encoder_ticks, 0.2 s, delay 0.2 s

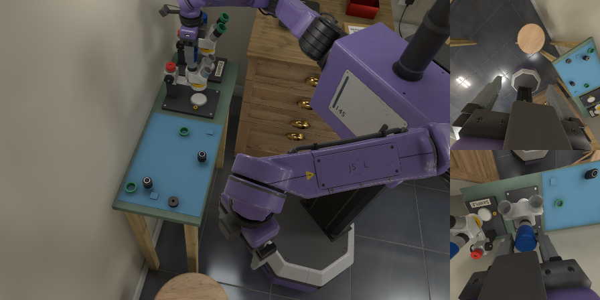R joints 124 113 72 115 -43 -138 -81, 325 -532 237, 0 0 -100, 67 74 0, 49. L joints 144 -1 24 63 18 -101 53, 576 113 405, 0 0 -100, 0 -100 0, 94. Torso joints 786. Camera 749 259 1012, -34 -44 -83, -85 53 6
3460,3329,2867,3362,1558,477,1126,49,3690,2039,2319,2762,2254,899,2649,94,786

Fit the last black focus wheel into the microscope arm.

3387,3268,3006,3342,1711,362,1250,49,3689,2039,2319,2762,2254,899,2649,94,786
